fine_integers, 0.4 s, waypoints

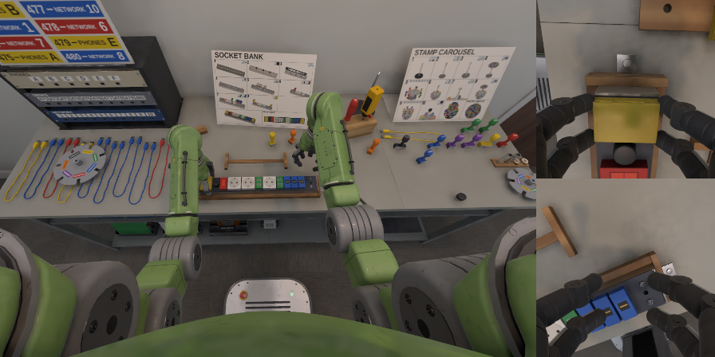R 539 -156 125, 0 0 -100, -38 -92 0, 39, tips 18 -28 147, 18 27 146, -18 27 146, -18 -27 146. L 497 221 58, 0 1 -100, 100 0 0, 53, tips 18 35 146, 18 -34 146, -18 -34 146, -18 35 146. Base. Camera 98 -2 793, 49 -1 -87, -2 -100 0
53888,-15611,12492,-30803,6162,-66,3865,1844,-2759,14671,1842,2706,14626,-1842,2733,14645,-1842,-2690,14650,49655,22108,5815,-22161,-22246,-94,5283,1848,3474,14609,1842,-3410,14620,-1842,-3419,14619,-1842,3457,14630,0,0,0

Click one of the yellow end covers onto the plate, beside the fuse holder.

53942,-15576,12485,-30809,6163,-63,3870,1845,-2777,14666,1842,2737,14633,-1842,2765,14652,-1842,-2725,14657,49869,22465,8313,-21851,-22506,-28,5821,1847,3752,14607,1842,-3747,14624,-1842,-3755,14623,-1842,3740,14630,-3,3,1
